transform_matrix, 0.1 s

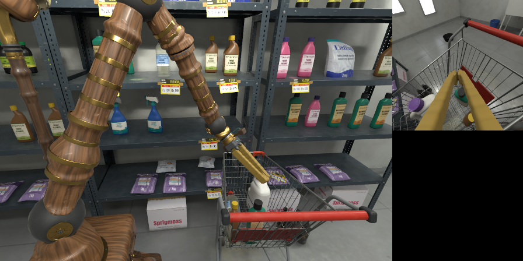R 780 176 882, 63 -44 -64, -57 -82 0, 0. Camera 399 -492 1439, 10 90 -42, 99 -11 0
matrix: 0.530 -0.571 0.627 0.780 -0.368 -0.821 -0.437 0.176 0.764 0.001 -0.645 0.882; gripper: 0.000

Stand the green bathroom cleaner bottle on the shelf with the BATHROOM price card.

matrix: 0.513 -0.606 0.608 0.779 -0.391 -0.795 -0.464 0.177 0.764 0.001 -0.645 0.869; gripper: 0.040
